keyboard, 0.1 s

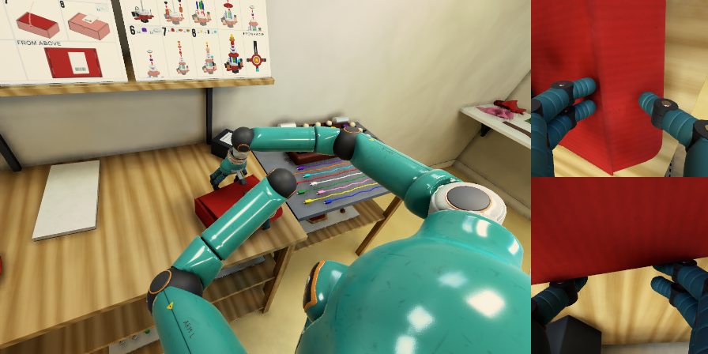R -44 634 653, -18 96 20, -84 -4 -54, 60, tips 0 -39 146, 12 38 146, -12 38 147. L 56 597 496, -16 92 37, 47 40 -78, 40, tips 0 27 144, 12 -30 146, -12 -30 146. Base. Camera 701, 10 66 74, 99 -15 0

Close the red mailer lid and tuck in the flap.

L> f5 s1 thumb 0 7 2 index 0 -5 1 middle 0 -5 1
